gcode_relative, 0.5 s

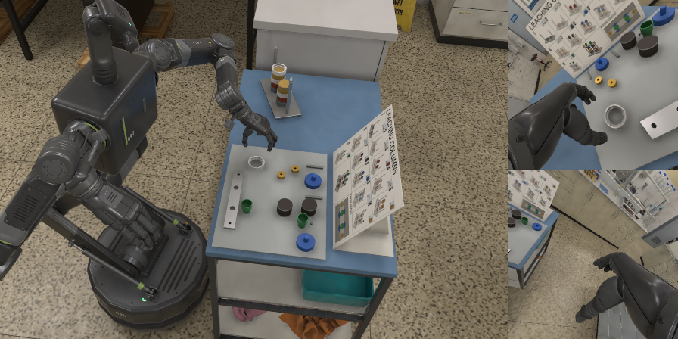R 302 -400 427, 0 0 -100, 100 0 0, 96, tips 15 -12 123, 21 106 124, 4 106 125, -13 107 122, -28 104 102. L 393 240 89, 0 0 -100, -98 -18 0, 69, tips 15 -4 125, 24 -89 126, 6 -89 125, -10 -40 66, -21 -39 59. Base. Camera 708 -855 1283, -18 63 -76, 95 32 3

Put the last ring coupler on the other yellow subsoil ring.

T2 G91 G1 X3.1 Y-15.1 Z-15.1 A0.0 B0.0 C0.0 S69.1
